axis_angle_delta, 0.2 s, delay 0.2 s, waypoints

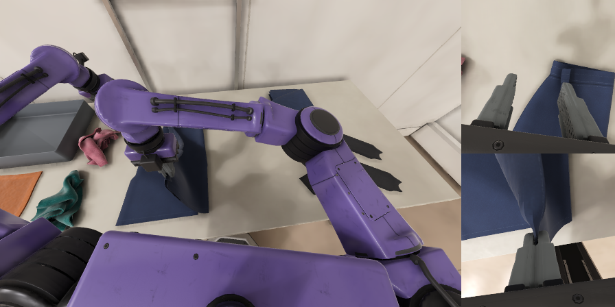R 290 193 1032, -6 -1 -100, 22 -97 0, 4. L 567 465 1020, 45 -6 -89, 23 -96 17, 50. Base. Head 6 57. Camera 120 7 1415, 54 5 -84, 10 -100 0

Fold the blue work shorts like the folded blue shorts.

right position: 0.2 -0.3 0.1; rotation: -0.07 0.00 -1.00 0.5; gripper: 0.0
left position: -0.4 0.5 0.1; rotation: -0.74 -0.67 0.00 0.7
base: 0.0 0.0 0.8
head: 0.0 0.1
